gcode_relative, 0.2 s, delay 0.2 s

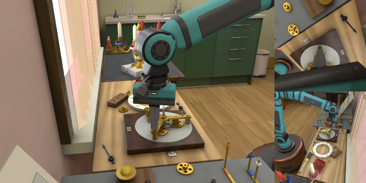R 652 342 73, 0 0 -100, 100 7 0, 0. Camera 548 897 417, 24 -89 -39, -97 -25 -3

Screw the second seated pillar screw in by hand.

G91 G1 X-0.3 Y0.3 Z0.0 A0.0 B0.1 C23.6 S0.0
